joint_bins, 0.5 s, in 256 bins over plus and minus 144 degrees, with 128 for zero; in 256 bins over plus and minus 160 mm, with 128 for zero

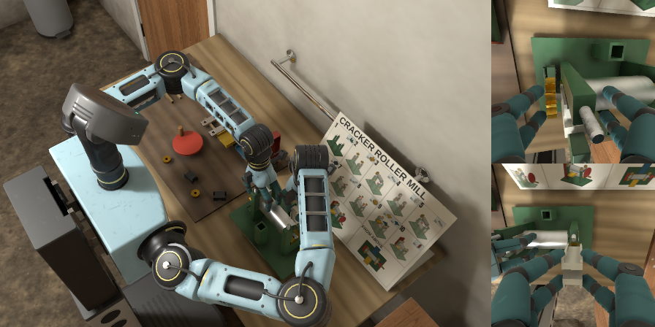R joints 117 61 -100 115 -72 96 -37, 413 -230 1056, 0 3 -100, 1 -100 -3, 17, tips 19 -17 130, 19 16 130, -19 16 130, -19 -17 130. L joints 95 8 -97 93 -84 73 -6, 407 -91 938, 0 -18 -98, 1 -98 18, 70, tips 18 43 131, 19 -43 131, -19 -43 131, -19 43 131. Torso joints 677. Base. Camera -42 -641 2119, 33 47 -82, 81 -58 -1

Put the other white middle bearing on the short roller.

128 128 128 128 128 128 128 4 128 128 128 128 128 128 128 128 128 128 128 128 129 127 127 127 129 127 128 160 128 128 128 128 128 128 128 128 128 128 128 128 128 128 128 128
